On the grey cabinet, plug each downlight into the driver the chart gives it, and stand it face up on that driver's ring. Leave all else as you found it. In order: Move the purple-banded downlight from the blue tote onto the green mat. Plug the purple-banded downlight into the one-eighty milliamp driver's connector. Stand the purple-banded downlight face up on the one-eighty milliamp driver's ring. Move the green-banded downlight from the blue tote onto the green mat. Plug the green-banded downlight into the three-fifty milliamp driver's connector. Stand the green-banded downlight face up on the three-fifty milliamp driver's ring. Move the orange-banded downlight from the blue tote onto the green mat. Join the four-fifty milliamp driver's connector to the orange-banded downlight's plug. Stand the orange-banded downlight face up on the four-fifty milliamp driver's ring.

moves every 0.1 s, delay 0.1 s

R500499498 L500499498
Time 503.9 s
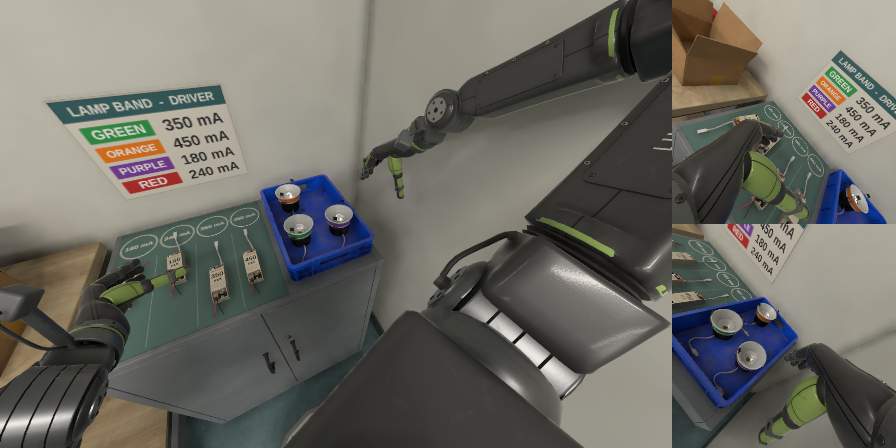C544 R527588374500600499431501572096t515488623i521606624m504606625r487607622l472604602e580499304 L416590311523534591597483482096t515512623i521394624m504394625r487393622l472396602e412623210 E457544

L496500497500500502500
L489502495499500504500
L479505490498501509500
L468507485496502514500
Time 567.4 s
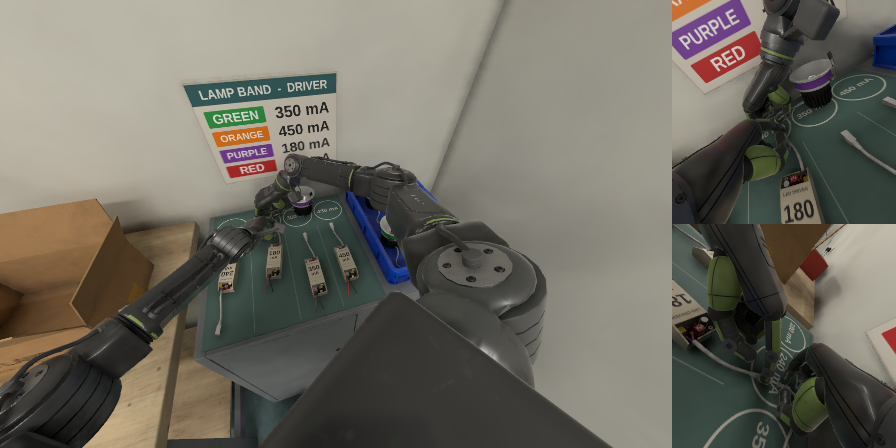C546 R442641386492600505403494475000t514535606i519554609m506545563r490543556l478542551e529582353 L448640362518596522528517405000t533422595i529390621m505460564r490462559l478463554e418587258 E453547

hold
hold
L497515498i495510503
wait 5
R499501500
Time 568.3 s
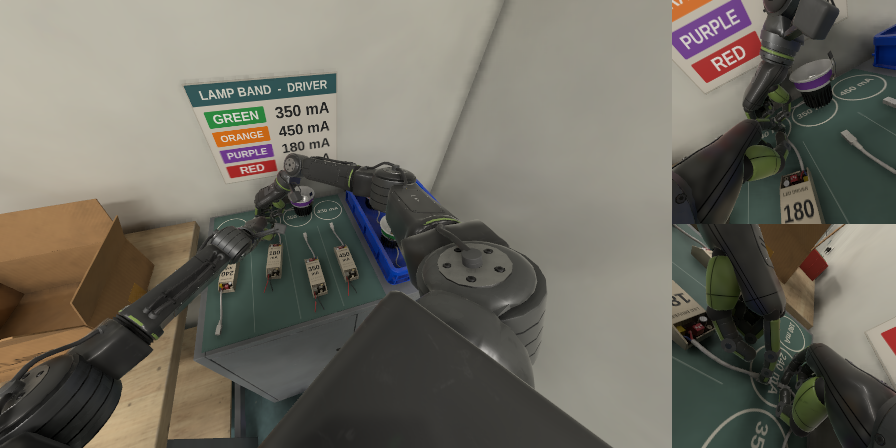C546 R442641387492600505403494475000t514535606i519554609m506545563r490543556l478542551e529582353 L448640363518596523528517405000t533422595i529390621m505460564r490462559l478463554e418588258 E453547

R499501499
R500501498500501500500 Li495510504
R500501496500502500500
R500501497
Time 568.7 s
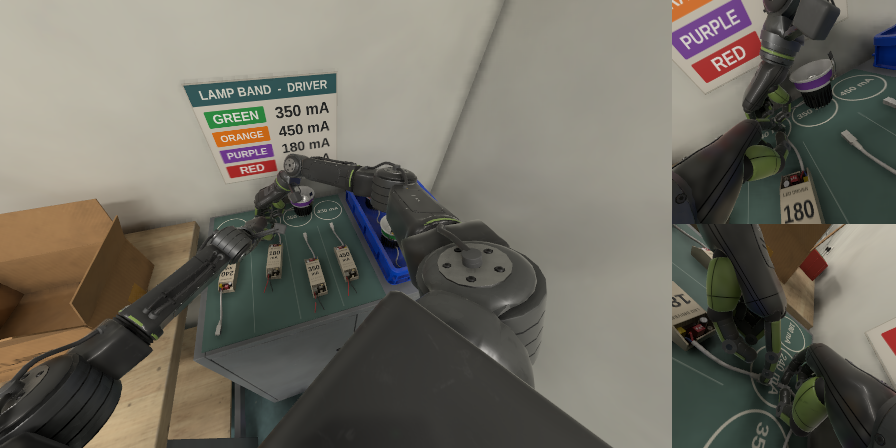C546 R443641386492600505403494476000t514535606i519554609m506545563r490543556l478542551e531582353 L448640363518596523528517405000t533422595i529390622m505460564r490462559l478463554e418588258 E453547

hold
Li496509503
Li496508503
hold
Li496508502
Li496507502
hold
R500501500 Li495509503
R500501496499502499500
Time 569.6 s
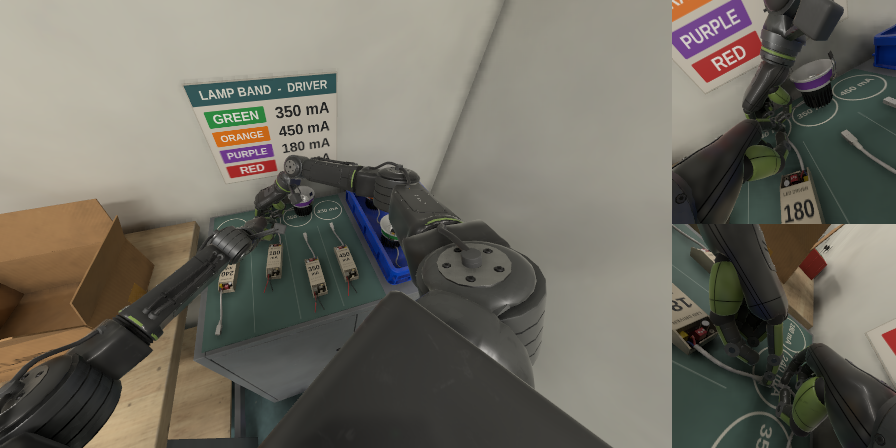C546 R443641385492600505403494477000t514535606i519554609m506545563r490543556l478542551e531582353 L448640363518596523528517405000t533422595i529390621m505460564r490462559l478463554e418588258 E453547

R501501494498504499500
R501501493498505499500
R501501493498506499500
R500501493
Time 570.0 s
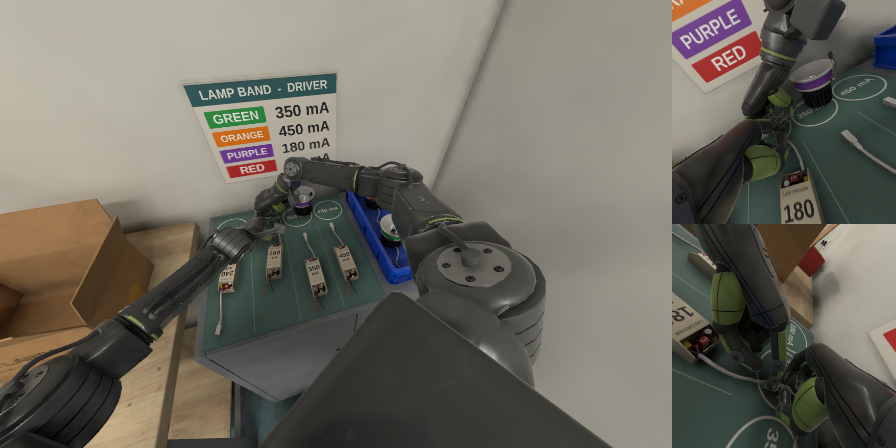C546 R444641383494600503401495485000t514535606i519554609m506545563r490543556l478542551e534581353 L448640362519596523528517406000t533422595i529390621m505460564r490462559l478463554e418588258 E453547

R500502492498500500500
R500502493498497500500
R500502493499496499500 L497515496
R500502493499498499500
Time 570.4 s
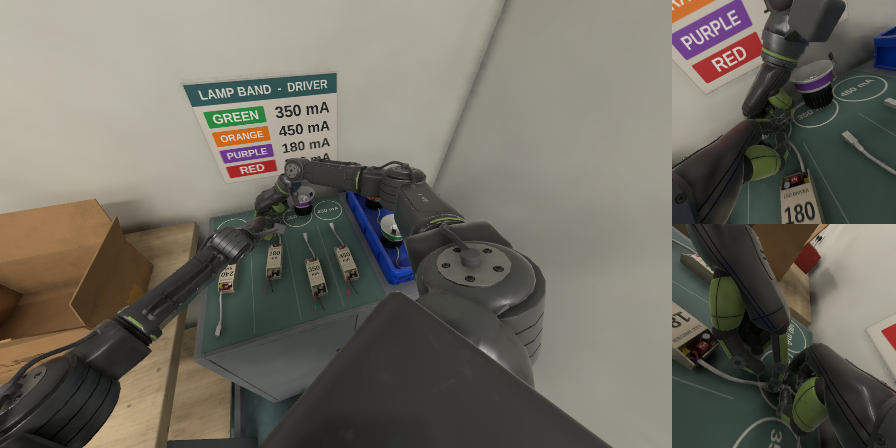C547 R444641382494600502401494484000t514535606i519554609m506545563r490543556l478542551e534581352 L448639362519595523528518406000t533422595i529392622m505460564r490462559l478463554e418588257 E453547

R500502492499501500500 Li495507502
Li495506502
hold
R500501493
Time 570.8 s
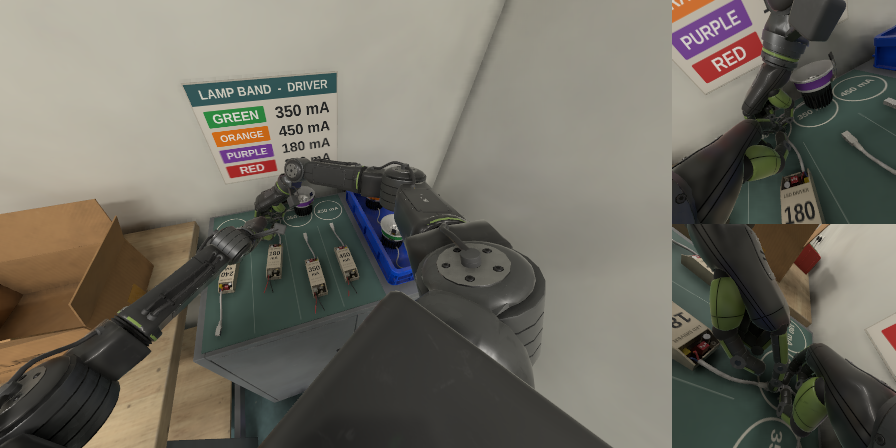C547 R444641382494600502401494485000t513535606i519554609m506545563r490543556l478542551e535581352 L448639362519596523528517405000t533422595i529391621m505460564r490462559l478463554e418588257 E453547

Rt507517490i504483487
hold
Li496506502
hold
Li496505502
L497514497i495506503
R499502496
R498502500 Li495505502
R498501503
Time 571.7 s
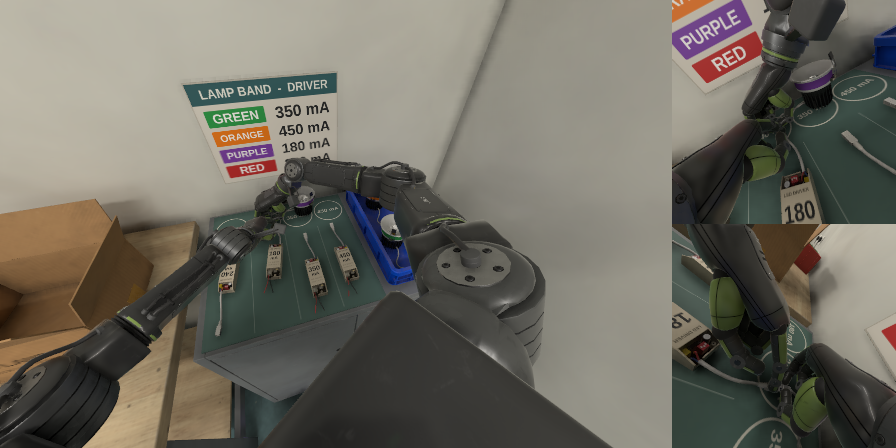C546 R443641382494600501401494485000t513535606i519554609m506545563r490543556l478542551e534582352 L448639362519596523528517405000t533422595i529391622m505460564r490462559l478463554e418587257 E453547

R497501506 Li495505502
R497501510 L497514498
R497501512 L497515498i495507503
R497502509 Li495507502
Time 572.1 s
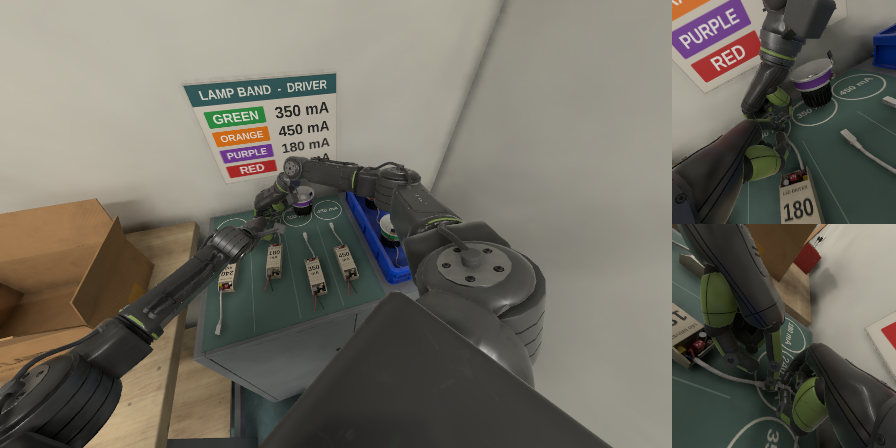C546 R443641385494600501401494484000t514535606i519554609m506545563r490543556l478542551e530582353 L448640363518596522528517405000t533422595i529389621m505460564r490462559l478463554e418588258 E453547

Li496506502
Li496507502
Li495508503
L496515499
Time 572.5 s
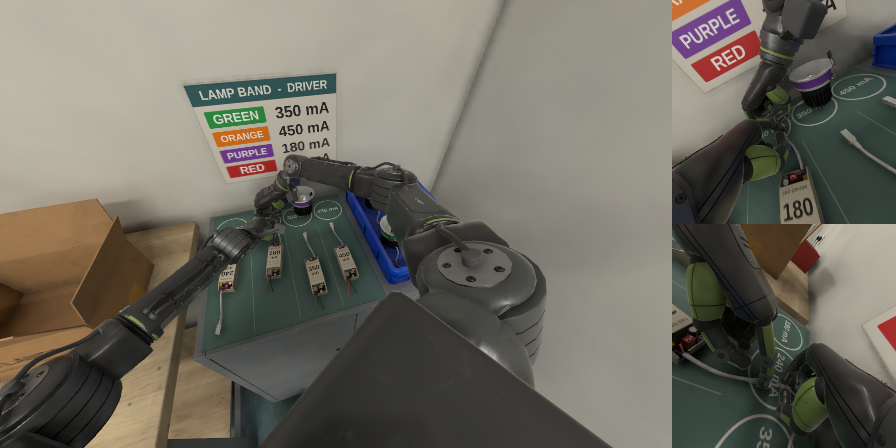C546 R442641386494600501401494484000t514535606i519554609m506545563r490543556l478542551e530582353 L448640363518596523528517405000t533422595i529389621m505460564r490462559l478463554e418588258 E453547

Li495509503
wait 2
Rt503509495i502491494 Li496509503
Rt500501500i500499500
Rt500498500i500502500
Rt499495500i499504500 Li495509504
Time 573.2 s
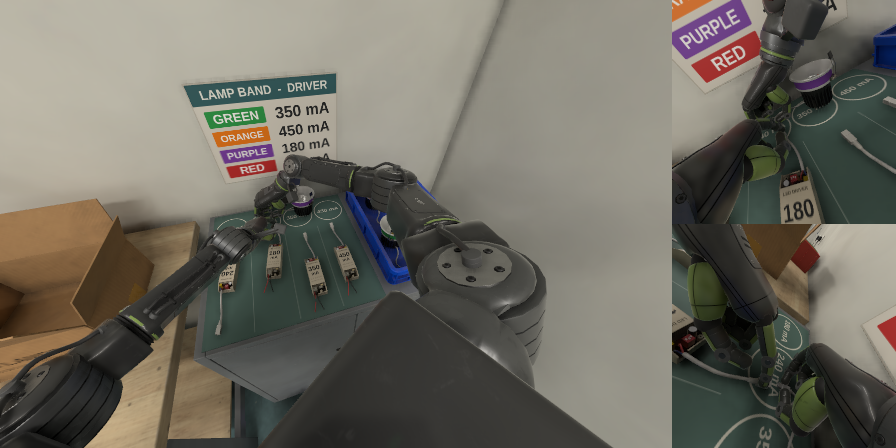C546 R442641386494600501401494484001t514534607i519555609m506545563r490543556l478542551e530582353 L448640363518596523528517405000t533422595i529390621m505460564r490462559l478463554e418588258 E453547

Rt500490499i498513499m500499503r500499502l500499501
Rt502490500i498514499m500499507r501497503l500499504
Rt503496501i499513499m500498507r500498506l500499503
Rt503501500i500503499m500499507r500499504l501499505 Li495508503
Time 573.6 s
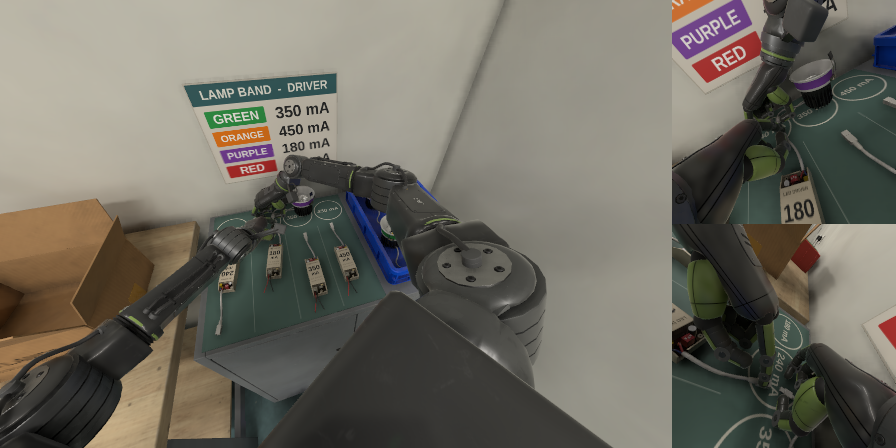C546 R442642386494600501401494484017t515525606i517569608m506544569r490540559l478540554e530582353 L448640363519596523528517406000t533422595i529390622m505460564r490462559l478463554e418588258 E453547

R500500501t502503500i500498500m500500505r500500503l500500503 Li495509503
Rt502502500i500496500r500500502l500500503
Rt501502500r500500502l500500502 Li495508502
Rm500500501r500500502
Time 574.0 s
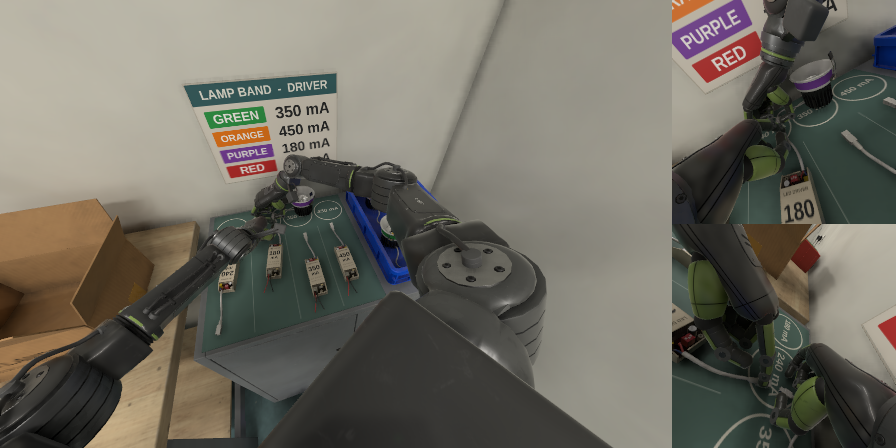C546 R442641386494600501401494484013t518527606i517567607m506543573r490540563l478540558e530582353 L448640363519596523528517406000t533422595i529390622m505460564r490462559l478463554e418588258 E453547

Rr500500502
Rr500500502
Rt500499500l501499501
hold
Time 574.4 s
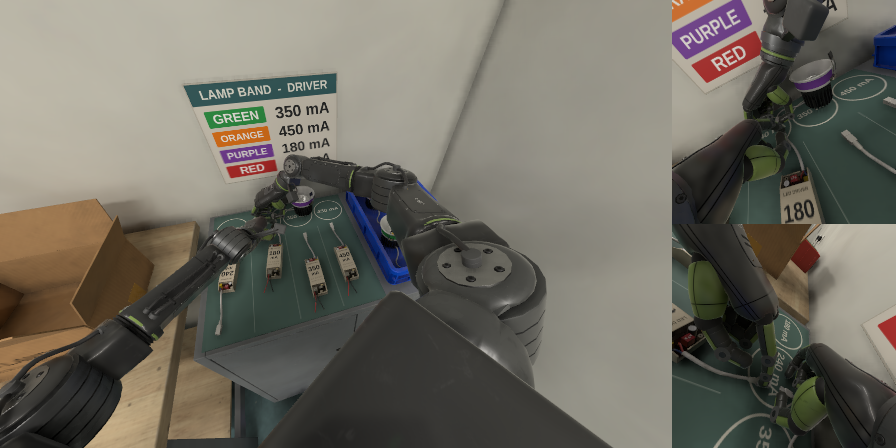C546 R442641386494600501401494484012t518528606i517566607m506543574r490540566l478540559e530582353 L448640363519596523528517406000t533422595i529390621m505460564r490462559l478463554e418588258 E453547

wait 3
R499501502
hold
R499501502
Li495509503
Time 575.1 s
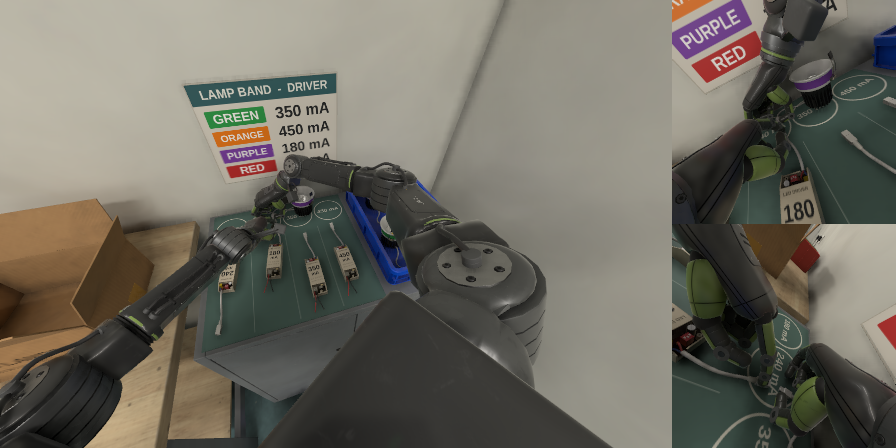C546 R442642387494600501401494484012t518528606i517566607m506543574r490540566l479539559e529582353 L448640363519596523528517406000t533422595i529390621m505460564r490462559l478463554e418588258 E453547

Rt499500501
hold
R499500501 L497513497
R499498500 L497511498
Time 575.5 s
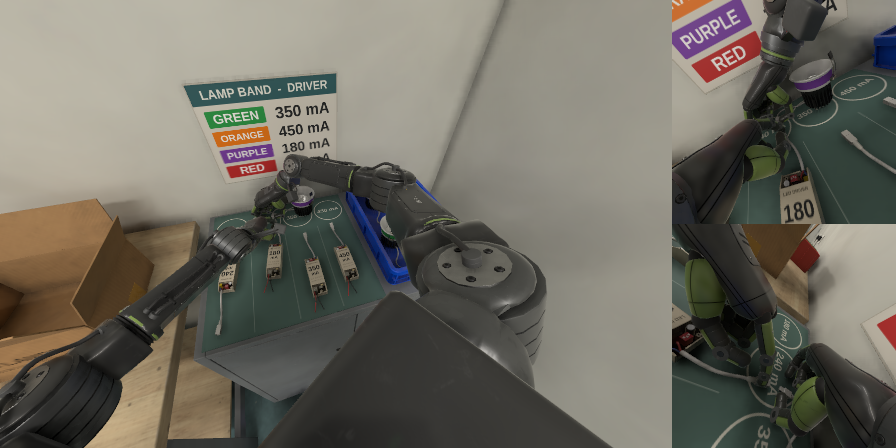C546 R442641387494600501401494484012t517528607i517566607m506543574r490540566l479539559e529582353 L448640362518596522528517405000t533422595i529389621m505460564r490462559l478463554e418588258 E453547

R500495500 L497506498i495510504
R500492499 L497501498
R501490499502501500500 L497495498
R502489499503502500500 L498489497
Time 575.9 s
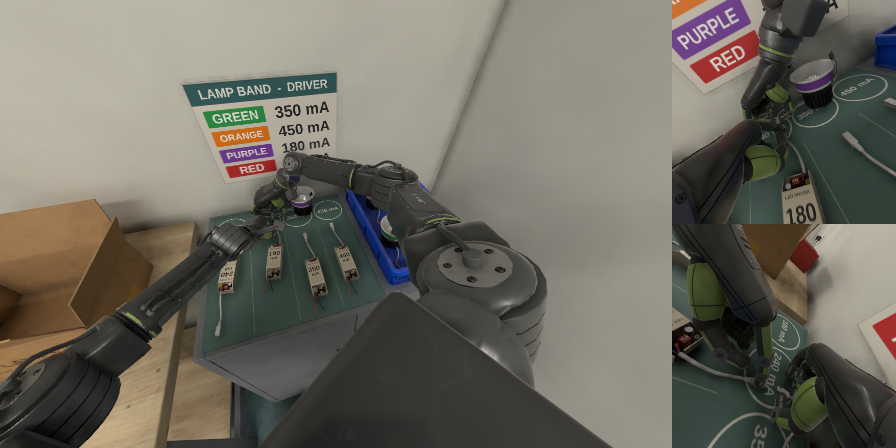C547 R443639386494600502401494485012t517528607i517566607m506543574r490540566l479539559e531581352 L448638361518596519528513405000t533422595i527394623m505460564r490462559l478463554e419586257 E453547

R503491500505503500500 L497486497495499500500i496507502
R504493501506504501500 L497485497495499499500i499501500
R505495502506505501500 L498488497495499499500i503495498
R504497502505504501500 L498492497495499500500i504493497
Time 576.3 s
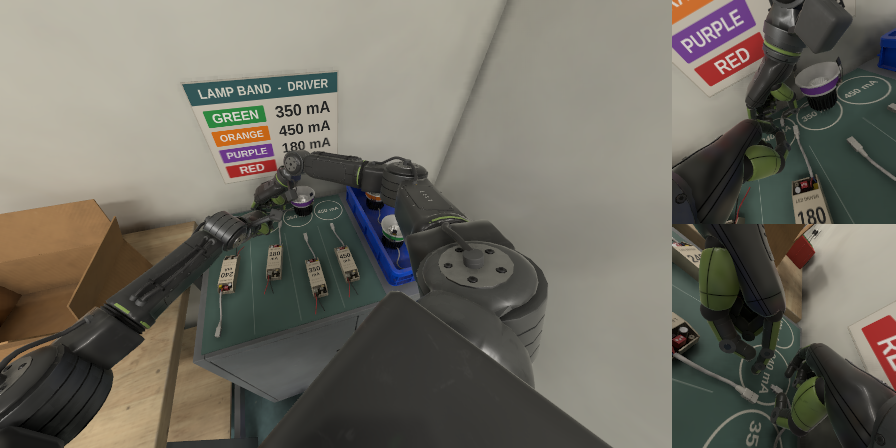C547 R444637387494599510401495490012t517528607i517566607m506543574r490540566l479539559e537579352 L447633361519597513530507405000t533422595i525397624m505460564r490462559l478463554e418582258 E453547

R502498501503502501500 L498496497496500500500i504493497
R501499500502501500500 L499497498498500500500
R500499499 L499498498
hold
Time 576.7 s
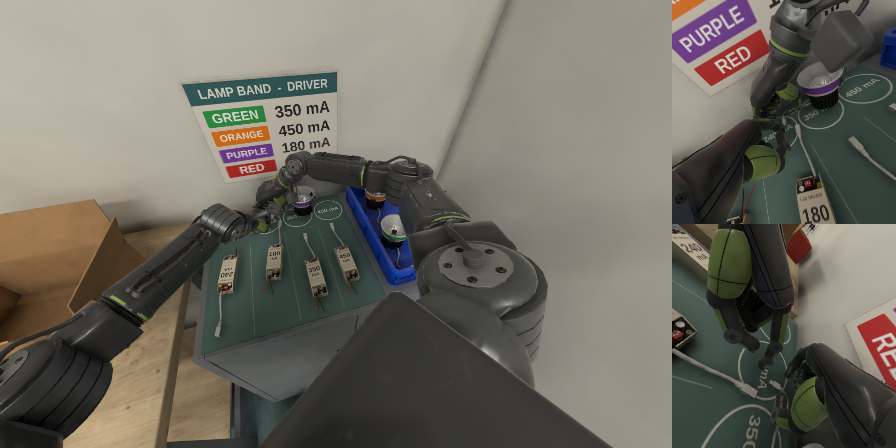C547 R445637388493599514400494492012t517528607i517566607m506543574r490540566l479539559e538578352 L446632360519598509530503405000t533422595i529391621m505460564r490462559l478463554e419581259 E453547

L500499498
hold
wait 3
R500498496
R501497495
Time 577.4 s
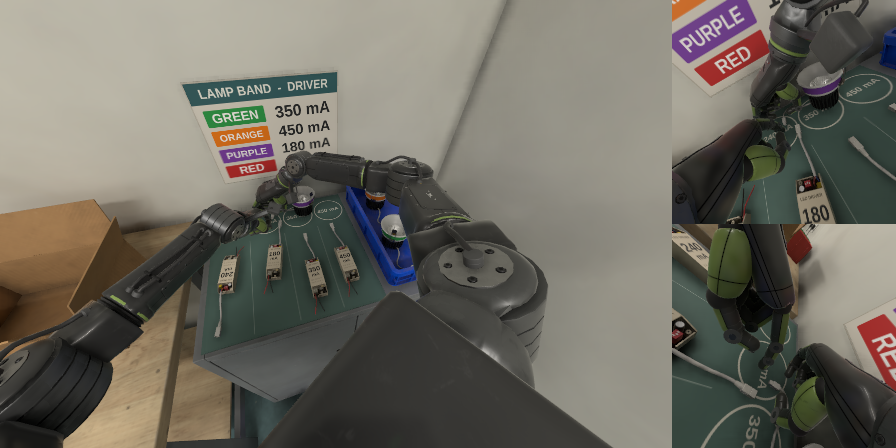C547 R445636388493599514400494492012t517528607i517566607m506543574r490540566l479539559e538578352 L446633360519598509530503405000t533422595i529391621m505460564r490462559l478463554e419581259 E453547

hold
hold
hold
R499499499500499500500 L501499498501502500500e501497502
